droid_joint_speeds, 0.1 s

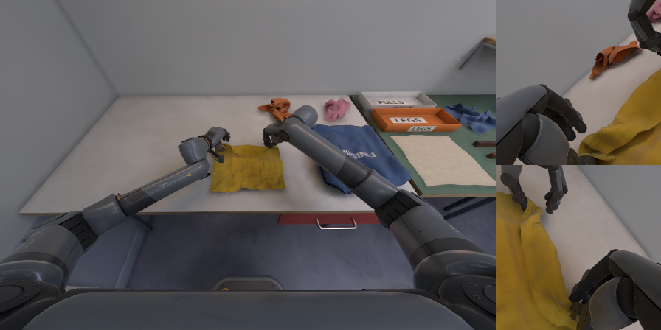R joints 39 37 -41 93 48 -61 9, 649 -98 832, 1 0 -100, 79 61 1, 0, tips 17 46 120, 24 58 125, 6 58 124, -13 52 121. L joints 30 45 -51 98 1 -35 60, 662 106 831, 40 -14 -91, -86 29 -42, 30, tips 17 -25 123, 26 -70 125, 6 -71 124, -15 -69 121. Torso joints 610. Base. Head 0 52. Camera 126 0 1358, 62 0 -78, 0 -100 0

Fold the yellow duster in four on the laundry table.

[0.00, 0.00, 0.00, 0.00, 0.00, 0.00, 0.00, 1.00, 0.000, 0.000, 0.000, 0.000, 0.000, 0.000, 0.000, 0.000, 0.000, 0.000, 0.000, 0.000, -0.02, 0.00, 0.00, 0.03, -0.02, -0.02, 0.01, 0.75, 0.001, 0.014, 0.002, 0.000, 0.000, 0.000, 0.000, 0.000, 0.000, 0.003, 0.010, 0.000, 0.000, 0.000, 0.000, 0.00, 0.00, 0.00]
